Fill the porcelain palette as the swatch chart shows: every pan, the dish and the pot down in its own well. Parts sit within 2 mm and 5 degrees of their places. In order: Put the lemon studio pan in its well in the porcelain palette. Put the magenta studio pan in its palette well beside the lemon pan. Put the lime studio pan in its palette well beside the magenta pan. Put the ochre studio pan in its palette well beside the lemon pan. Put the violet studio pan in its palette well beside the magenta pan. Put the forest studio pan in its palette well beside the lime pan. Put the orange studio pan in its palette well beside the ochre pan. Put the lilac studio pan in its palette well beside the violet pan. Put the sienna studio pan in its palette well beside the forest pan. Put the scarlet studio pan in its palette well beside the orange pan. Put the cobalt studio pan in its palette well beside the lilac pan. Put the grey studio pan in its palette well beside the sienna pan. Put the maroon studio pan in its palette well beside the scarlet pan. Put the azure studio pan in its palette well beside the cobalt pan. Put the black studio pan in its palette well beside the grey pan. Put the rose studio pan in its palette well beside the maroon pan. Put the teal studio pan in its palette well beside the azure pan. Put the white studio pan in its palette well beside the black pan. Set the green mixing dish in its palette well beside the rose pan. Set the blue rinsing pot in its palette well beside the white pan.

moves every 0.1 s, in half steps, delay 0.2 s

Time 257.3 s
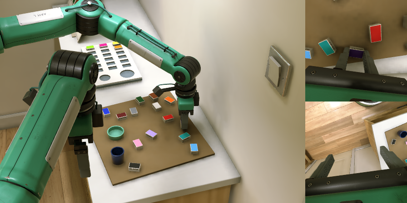C538 R466659415501600501487499599110e438629330 L527735524501600500499500600033e448656570

hold
L497484500
L497468503
L489450515500498500500
L477444533500492500500
L457452564500476500500e461466562
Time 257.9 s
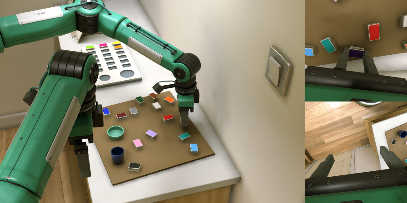C538 R466659415501600501487499599110e438629330 L527731524501600500499500600033e448655571

L441468590497460500500e446470581
L431482607499452501500
L428492610499448501500
L425498610500448500500
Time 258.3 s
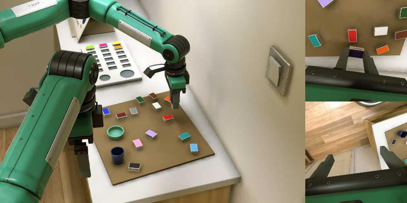C538 R466659415501600501487499599110e438629330 L518722539501600499478501598033e440648584

L426498612500448500500e418494577
L425498610500448503500e419492567
L426498609500446503500e416496561
L426500609500448500500
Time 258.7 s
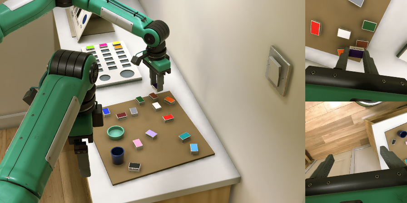C538 R466659416501600501487499599110e438629330 L503722562501600500444501583033e423646602

L426498612500448500500
L428498610500448500500
L426498609501448501500e414506537
L425498610501448501500e416506532
